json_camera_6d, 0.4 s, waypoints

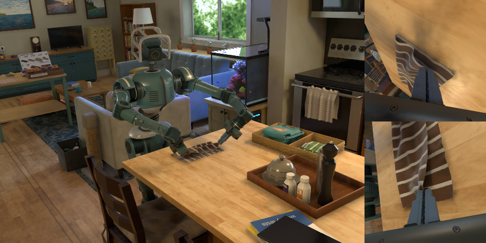R 5 168 1914, 24 50 83, 54 64 -54, 2. L 217 116 2053, -65 72 22, 53 65 -55, 2. Base. Camera 843, -5 -94 -33
{"right": {"position": [0.005, 0.168, 1.914], "rotation": [0.809, -0.577, 0.114, 0.537, 0.645, -0.544], "gripper": 0.002}, "left": {"position": [0.217, 0.116, 2.053], "rotation": [0.540, 0.241, 0.806, 0.530, 0.647, -0.549], "gripper": 0.002}, "base": [0.000, 0.000, 0.000]}

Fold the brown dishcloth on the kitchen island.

{"right": {"position": [0.006, 0.169, 1.914], "rotation": [0.810, -0.575, 0.116, 0.537, 0.648, -0.540], "gripper": 0.005}, "left": {"position": [0.219, 0.117, 2.053], "rotation": [0.537, 0.239, 0.809, 0.527, 0.654, -0.543], "gripper": 0.000}, "base": [0.000, 0.000, 0.000]}
